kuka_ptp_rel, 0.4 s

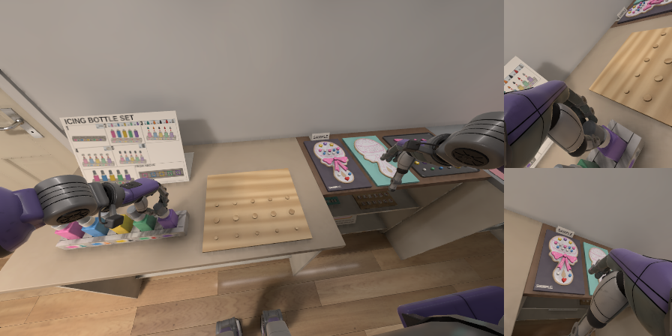R joints 110 104 -111 127 50 -64 62, 332 -450 1062, 0 0 -100, 88 -48 0, 96, tips 15 -12 123, 21 106 124, 4 106 125, -13 107 122. L joints 83 75 -104 124 47 -37 38, 377 230 970, 0 0 -100, -88 48 0, 17, tips 16 -28 124, 26 -60 125, 8 -61 125, -11 -43 56. Torso joints 537. Base. Camera 85 -12 1430, 65 -10 -75, -15 -99 0

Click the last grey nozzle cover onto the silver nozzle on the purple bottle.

L: PTP_REL {A1 -0.23, A2 -0.04, A3 -0.02, A4 -0.11, A5 -0.29, A6 0.17, A7 0.14}
L: GRIP(2.5)
L: SET_thumb({thumb_x -0.7, thumb_y 7.9, thumb_z 4.0})
L: SET_index({index_x 1.0, index_y -3.7, index_z 2.2})
L: SET_middle({middle_x 0.2, middle_y -3.5, middle_z 1.9})
